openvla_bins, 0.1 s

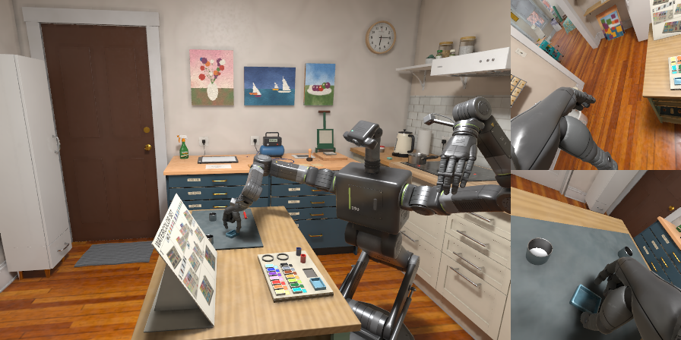R -107 266 1402, -1 97 24, -79 -15 60, 34, tips 15 13 124, 15 81 125, 7 43 74, -10 40 66, -21 39 60. L 532 39 850, 0 97 24, 67 -17 72, 96, tips 15 12 123, 21 -106 124, 4 -106 125, -13 -107 122, -28 -104 102. Base. Camera 632, 0 -97 -23

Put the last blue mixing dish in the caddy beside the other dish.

128 132 129 128 128 127 54 128 128 128 128 129 128 128 128 128 128 128 128 128 128 128 128 128 128 128 128 128 255 128 128 128 128 128 128 128 128 128 128 128 128 128 128 128 128 128 128
